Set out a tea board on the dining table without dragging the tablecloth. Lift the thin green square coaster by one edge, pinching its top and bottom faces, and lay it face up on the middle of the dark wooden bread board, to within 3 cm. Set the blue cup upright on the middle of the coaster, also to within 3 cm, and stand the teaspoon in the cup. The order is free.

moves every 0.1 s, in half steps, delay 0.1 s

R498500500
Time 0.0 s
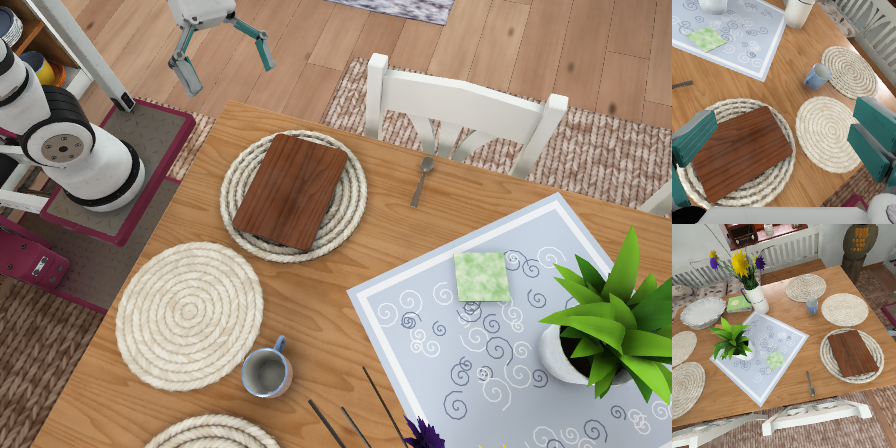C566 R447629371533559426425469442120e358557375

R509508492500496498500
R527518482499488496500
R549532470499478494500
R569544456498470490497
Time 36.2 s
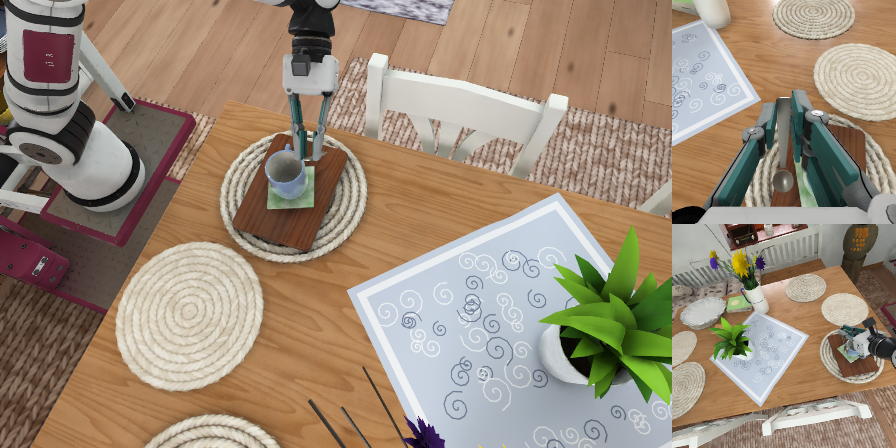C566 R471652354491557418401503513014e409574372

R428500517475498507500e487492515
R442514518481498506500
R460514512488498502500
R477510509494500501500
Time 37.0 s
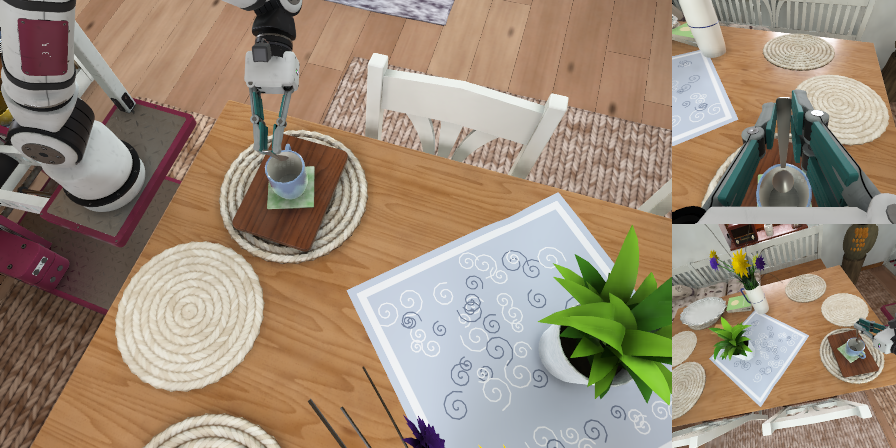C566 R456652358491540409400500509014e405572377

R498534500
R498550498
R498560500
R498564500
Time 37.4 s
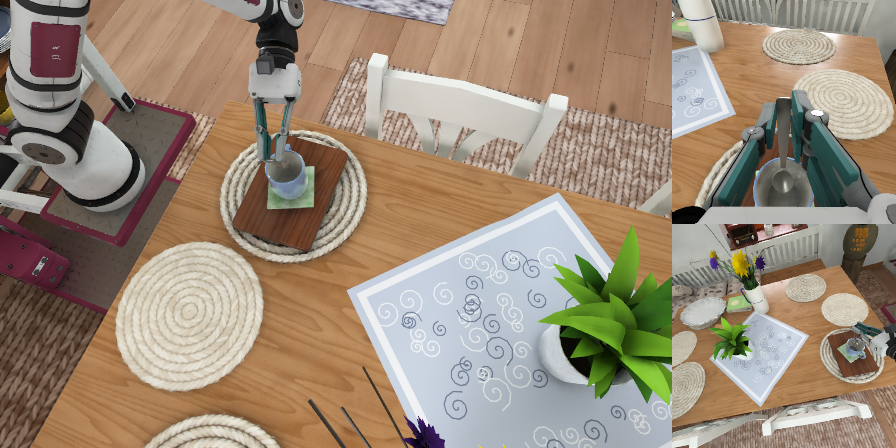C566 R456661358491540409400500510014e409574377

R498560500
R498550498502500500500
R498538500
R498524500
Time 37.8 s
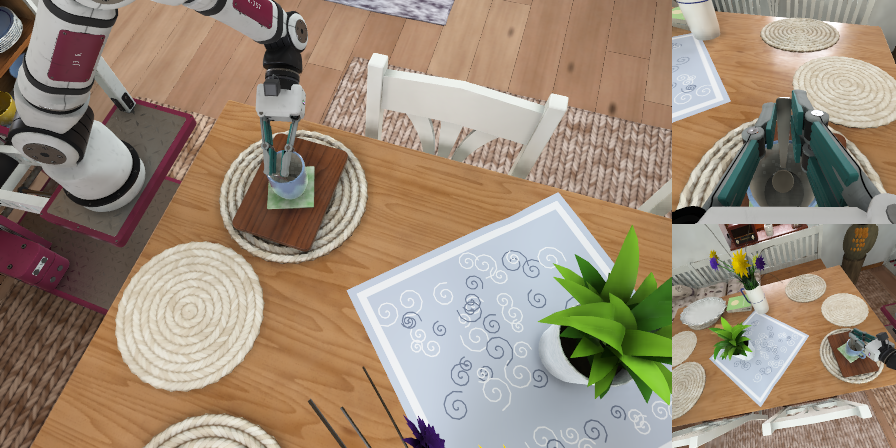C566 R456673358491540409400500510014e417580378

R498516500500500500525
hold
hold
R498500498
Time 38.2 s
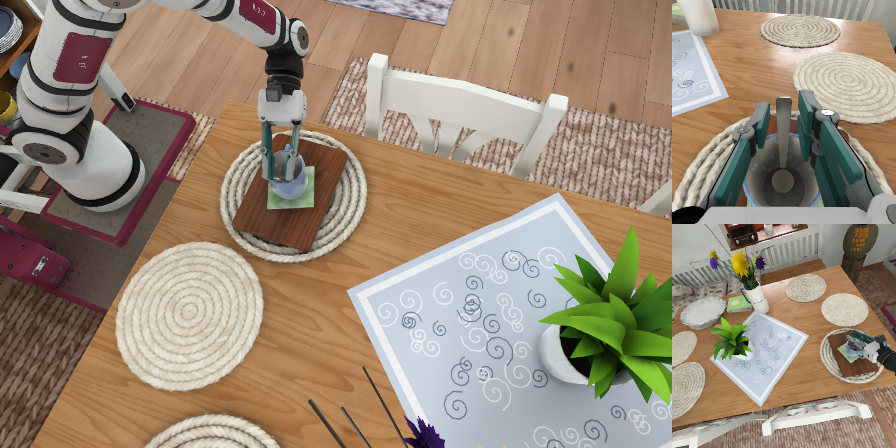C566 R456675358491540409400500510038e420583379

R498502498
hold
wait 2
R498490513500500500507
R501480524500500500521
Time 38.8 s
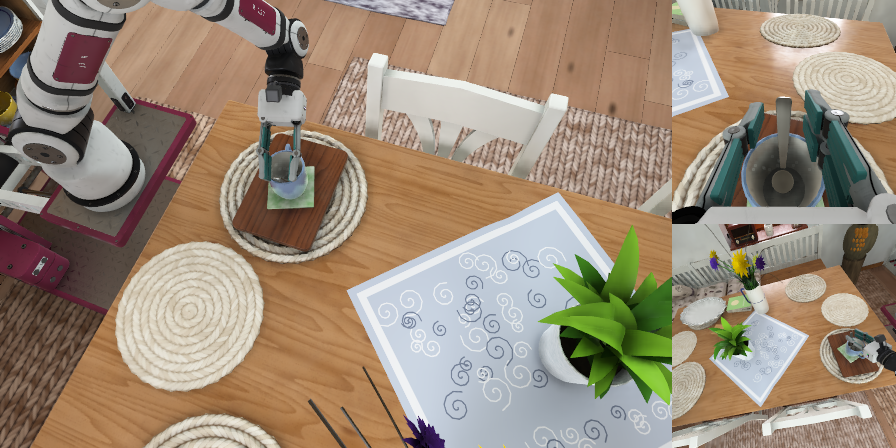C566 R456676358491540409400500510039e420583379

R502464538
R501448545500500500520
R501430545
R501422536500500500519
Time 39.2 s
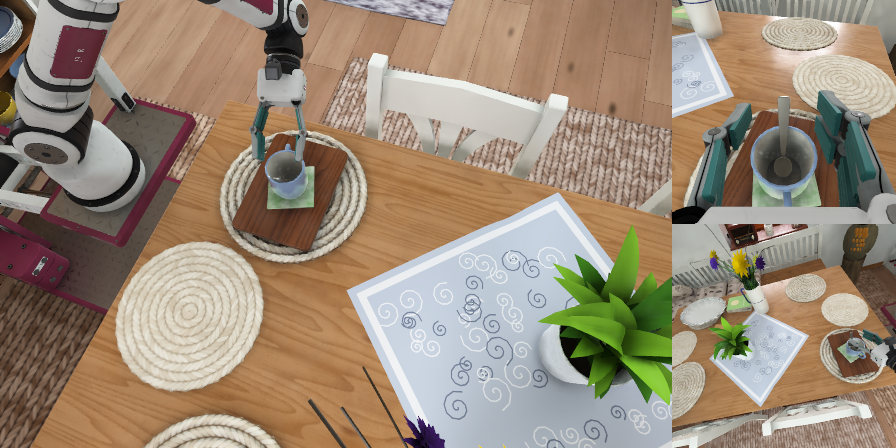C566 R457668366491541409400500509072e416580381

R500428529
R500446518
R500472508
R498492500
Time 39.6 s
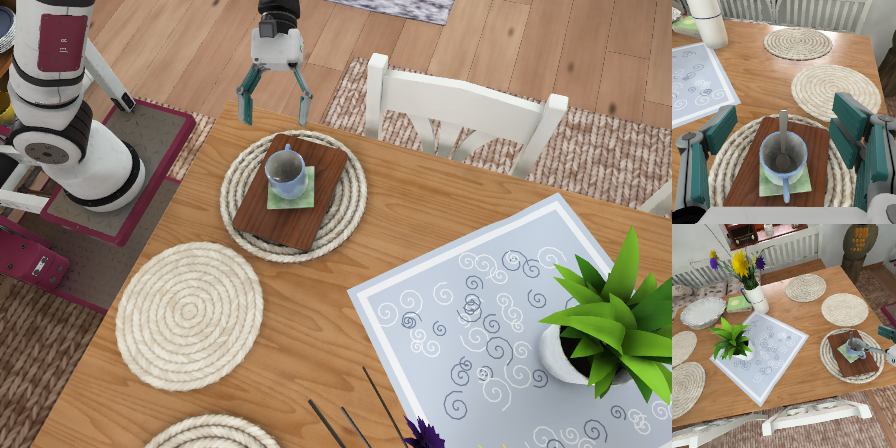C566 R458652372491541409400500509090e409575383

R498500498
hold
hold
hold
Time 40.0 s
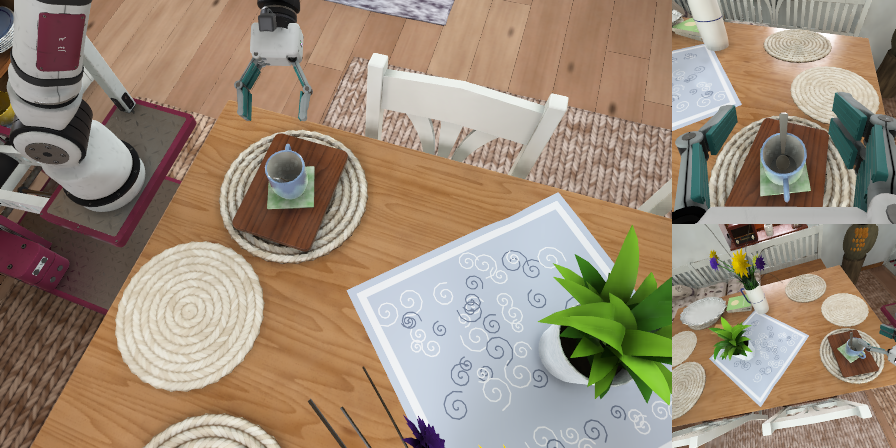C566 R458651373491541409400500509090e409575383

hold
hold
hold
hold
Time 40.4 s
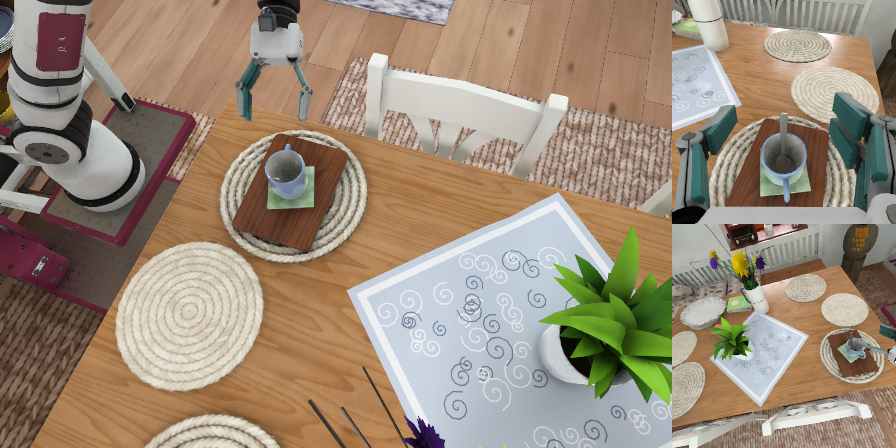C566 R458651373491541409400500509090e409575383

done
